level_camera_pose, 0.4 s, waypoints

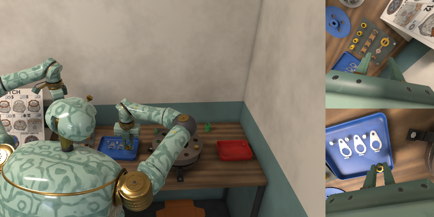R -145 934 1097, 0 100 0, 100 0 -6, 18. L -460 791 1183, 0 100 1, -45 0 89, 44. Base. Camera 991, 1 55 84, 100 -2 0
R464733524500600500600500494018 L385698546500600501455500589044 B500500500

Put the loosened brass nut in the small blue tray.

R464736524499600500600501494000 L385698546500600501455499589044
